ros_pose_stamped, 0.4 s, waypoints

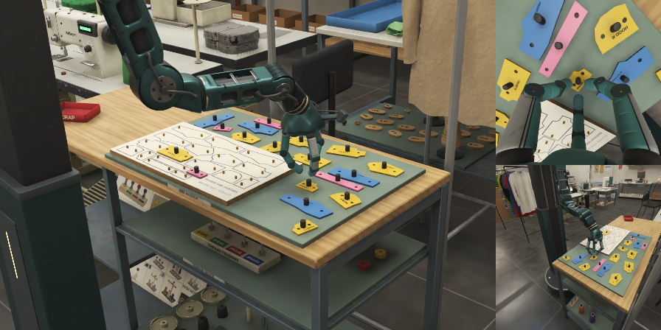R 495 -95 66, 6 -8 -100, -98 -17 -5, 24, tips 0 -20 152, 17 10 152, -17 10 152. Base. Camera -479 -1097 725, 56 71 -42, 77 -64 -5
pose: {position: {x: 0.4952, y: -0.0953, z: 0.0660}, orientation: {x: 0.762, y: -0.645, z: 0.049, w: 0.008}}
gripper: {position: 0.0236}
thumb: {thumb_x: 0.0000, thumb_y: -0.0202, thumb_z: 0.1524}
index: {index_x: 0.0173, index_y: 0.0100, index_z: 0.1524}
middle: {middle_x: -0.0174, middle_y: 0.0101, middle_z: 0.1523}
base: {forward: 0.0000, left: 0.0000, turn_left: 0.000}

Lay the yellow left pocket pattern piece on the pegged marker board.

pose: {position: {x: 0.4965, y: -0.0964, z: 0.0540}, orientation: {x: 0.760, y: -0.647, z: 0.053, w: 0.013}}
gripper: {position: 0.0238}
thumb: {thumb_x: 0.0000, thumb_y: -0.0209, thumb_z: 0.1523}
index: {index_x: 0.0175, index_y: 0.0099, index_z: 0.1523}
middle: {middle_x: -0.0176, middle_y: 0.0100, middle_z: 0.1523}
